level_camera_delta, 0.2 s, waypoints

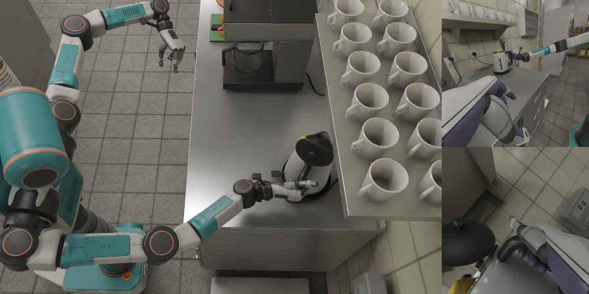R 269 1044 509, 71 -8 70, 70 0 -71, 0, tips 66 95 80, 21 37 79, 5 30 68, -11 28 64, -29 43 75. L -219 1041 974, -23 82 -53, -80 15 58, 36, tips 15 -10 122, 15 -85 123, 7 -36 86, -9 -32 78, -18 -33 70. Camera 1215, -1 86 50, 100 2 0

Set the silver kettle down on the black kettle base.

R499498499502500500500t498500500i502549531m500560548r497553546l496534521 L500500500501501500499t500501500i500500500m500500500r500501499l500500500
